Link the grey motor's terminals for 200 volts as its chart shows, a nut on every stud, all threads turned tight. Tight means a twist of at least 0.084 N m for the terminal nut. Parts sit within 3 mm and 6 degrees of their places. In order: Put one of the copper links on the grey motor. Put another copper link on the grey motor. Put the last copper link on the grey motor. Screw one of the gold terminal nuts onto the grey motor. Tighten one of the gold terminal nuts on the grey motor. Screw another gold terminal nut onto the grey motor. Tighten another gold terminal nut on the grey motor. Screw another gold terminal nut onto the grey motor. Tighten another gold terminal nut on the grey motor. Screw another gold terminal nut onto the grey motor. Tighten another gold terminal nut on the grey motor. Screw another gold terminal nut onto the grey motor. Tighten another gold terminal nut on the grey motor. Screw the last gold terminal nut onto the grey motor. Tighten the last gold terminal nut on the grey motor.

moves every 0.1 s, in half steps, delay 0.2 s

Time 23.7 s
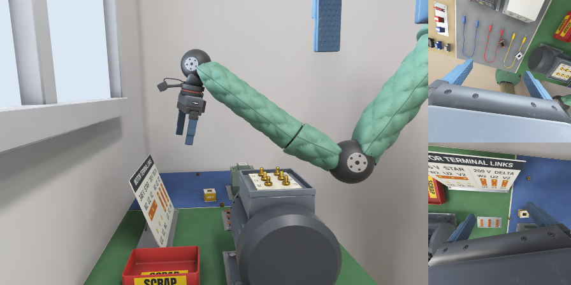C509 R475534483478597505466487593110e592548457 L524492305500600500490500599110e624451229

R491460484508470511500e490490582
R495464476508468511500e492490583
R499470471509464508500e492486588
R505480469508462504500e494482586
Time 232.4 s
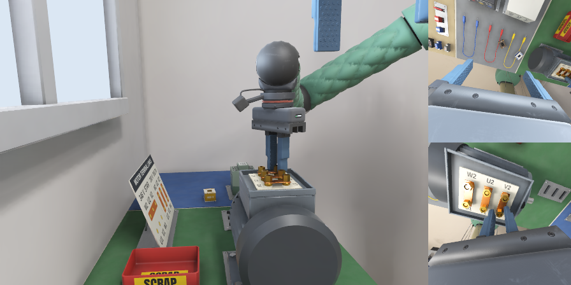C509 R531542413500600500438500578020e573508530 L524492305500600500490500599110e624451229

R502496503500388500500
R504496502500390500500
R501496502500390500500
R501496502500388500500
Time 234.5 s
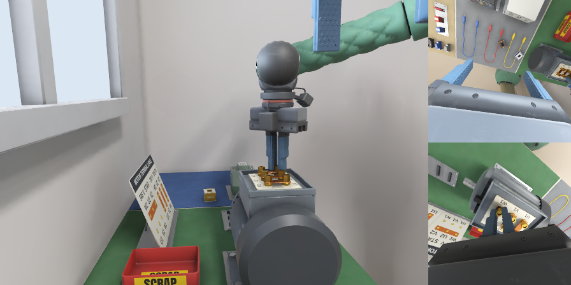C509 R531542413500600500570500429012e562479535 L524492305500600500490500599110e624451229

R501498502500612500500
R501498502500612500500
R501498502500610500500
R501498502500612500500
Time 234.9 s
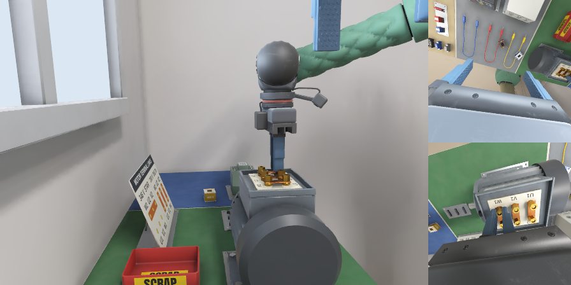C509 R531542413500600500496500400012e564484535 L524492305500600500490500599110e624451229

R503498500500610500500e506530488
R503498500500610500500
R503498500500610500500
R503498500500610500500
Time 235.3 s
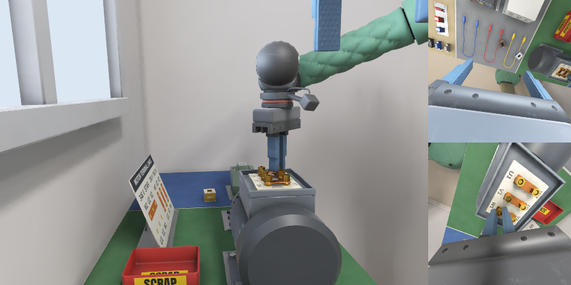C509 R531542413500600500423500436012e566491534 L524492305500600500490500599110e624451229

R500498500500610500500
R500498500500612500500
R500498500498616501500
R500496500500618503500
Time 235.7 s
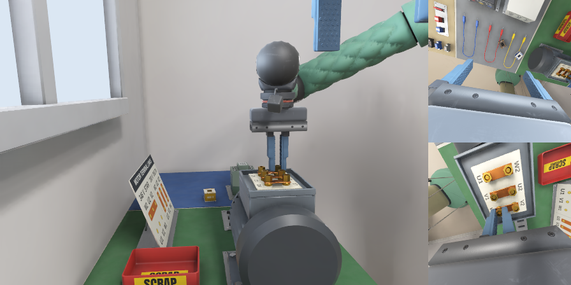C509 R531542413501600500401501513012e569499533 L524492305500600500490500599110e624451229

R500496500500616500500e512540479
R500496500498616501500
R500496500498614501500
R498496501498616501500
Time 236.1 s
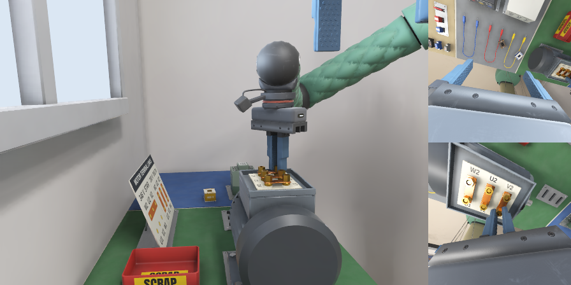C509 R532542413501600501446500584012e573508530 L524492305500600500490500599110e624451229

R498496501500616503500
R498496501500618503500
R498496501498616501500e521550465
R498496501498618501500
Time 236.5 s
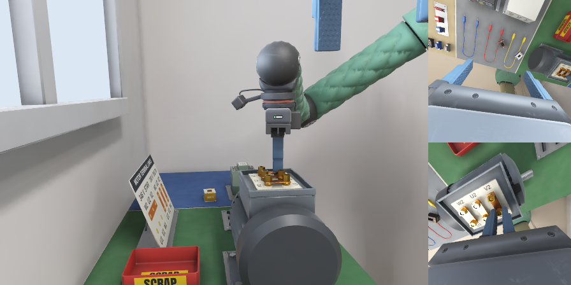C509 R532542413500600500529499596012e578518526 L524492305500600500490500599110e624451229

R500496503498616501500
R500496503500594503510
R500496503501550502508
hold
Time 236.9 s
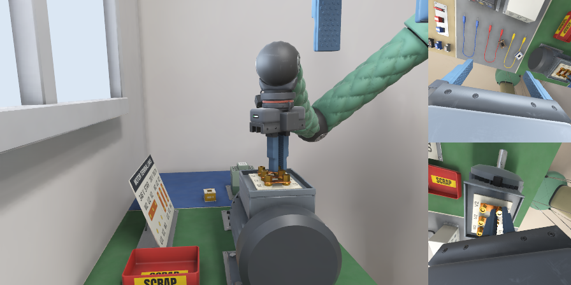C509 R532542413500600500592500540012e585530519 L524492305500600500490500599110e624451229

hold
R503498500498478501500
R503496500498434501500e474462519
R501496502500402500500
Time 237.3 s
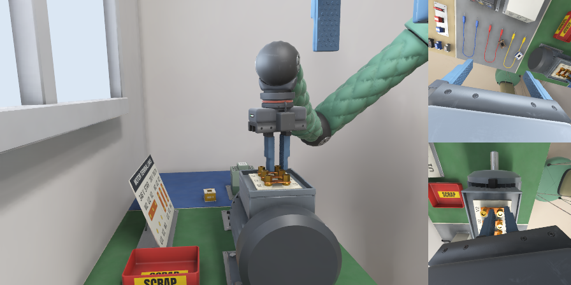C509 R531542413500600500595500530020e586533516 L524492306500600500490500600110e624451229

R502496503500388500500
R502498503499388498500
R502498503499390498500
R502498503500390500500e469446518
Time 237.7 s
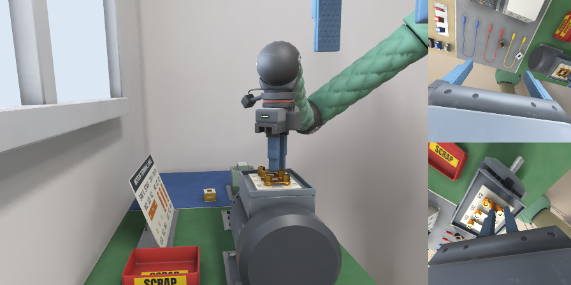C509 R531542413500600500552500586020e581524523 L524492305500600500490500599110e624451229

R503496500500388500500
R501496502500388500500
R501498502500388500500
R502496503500388500500
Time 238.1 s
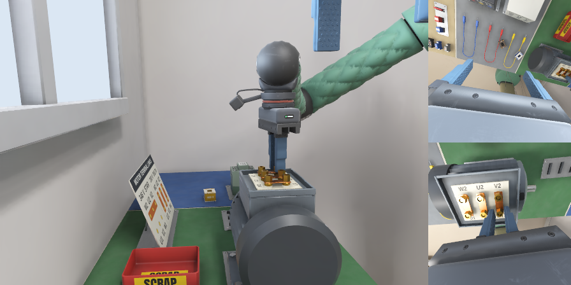C509 R531542413500600500472500596020e575513528 L524492305500600500490500599110e624451229

R502496503500390500500
R504496502499388498500
R503496500500390500500
R501498502500388500500e478458501
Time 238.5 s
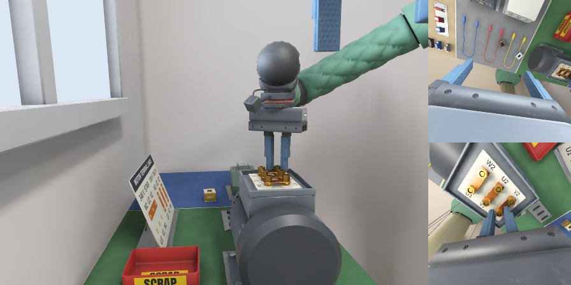C509 R531542413500600500410500543020e571504532 L524492305500600500490500599110e624451229

R501498502500386500500
R502496503500390500500
R502496503500388500500
R502496503500390500500
